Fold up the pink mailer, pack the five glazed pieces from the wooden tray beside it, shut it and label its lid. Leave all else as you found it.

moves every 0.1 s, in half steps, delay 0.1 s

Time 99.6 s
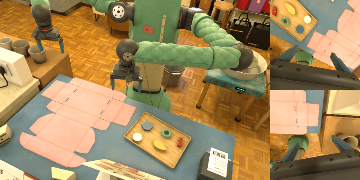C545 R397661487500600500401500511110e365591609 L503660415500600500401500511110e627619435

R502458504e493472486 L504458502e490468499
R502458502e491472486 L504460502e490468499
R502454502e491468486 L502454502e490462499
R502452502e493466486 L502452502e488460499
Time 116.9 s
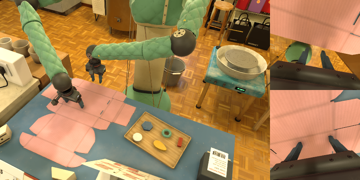C545 R431716437509597521407500537090e368609524 L456716486500600500405500532040e564611443

hold
L502496502
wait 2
L500506498
L498514492500500502500
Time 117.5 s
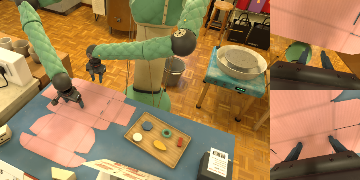C545 R431716437509597521407500537090e368609524 L456716485500600500405500532040e564611443

L495510486
L495502484e490504505
L495498490
L495496490500500502500
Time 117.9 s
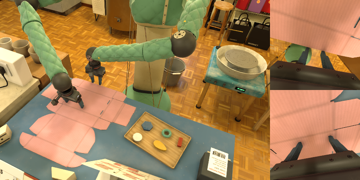C545 R431716437508597521407500537090e368609524 L455718484500600501405500533039e564612443

L495494490505498514500
L495490490507500526500
L499488488503508522500
L499486488499516512500
